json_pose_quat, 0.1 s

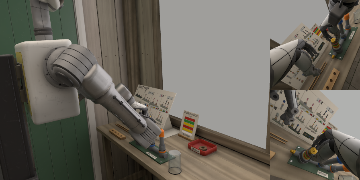R 518 115 131, 0 0 -100, 100 -8 0, 25, tips 15 29 134, 26 71 135, 6 70 135, -11 46 60. L 499 266 182, 4 -3 -100, -87 50 -5, 59, tips 12 -13 134, 26 -88 135, 7 -88 136, -11 -44 71. Base. Camera -111 -901 585, 50 84 -21, 85 -53 -7
{"right": {"position": [0.518, 0.115, 0.131], "rotation": [0.001, -0.736, -0.677, -0.001], "gripper": 0.025, "thumb": [0.015, 0.029, 0.134], "index": [0.026, 0.071, 0.135], "middle": [0.006, 0.070, 0.135], "ring": [-0.011, 0.046, 0.060]}, "left": {"position": [0.499, 0.266, 0.182], "rotation": [0.013, -0.502, 0.865, -0.022], "gripper": 0.059, "thumb": [0.012, -0.013, 0.134], "index": [0.026, -0.088, 0.135], "middle": [0.007, -0.088, 0.136], "ring": [-0.011, -0.044, 0.071]}, "base": [0.000, 0.000, 0.000]}

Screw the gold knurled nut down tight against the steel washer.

{"right": {"position": [0.519, 0.116, 0.131], "rotation": [-0.001, -0.653, -0.757, -0.002], "gripper": 0.026, "thumb": [0.015, 0.029, 0.133], "index": [0.026, 0.072, 0.135], "middle": [0.006, 0.071, 0.135]}, "left": {"thumb": [0.013, -0.013, 0.134], "index": [0.026, -0.089, 0.135], "middle": [0.007, -0.089, 0.136], "ring": [-0.011, -0.043, 0.071]}}
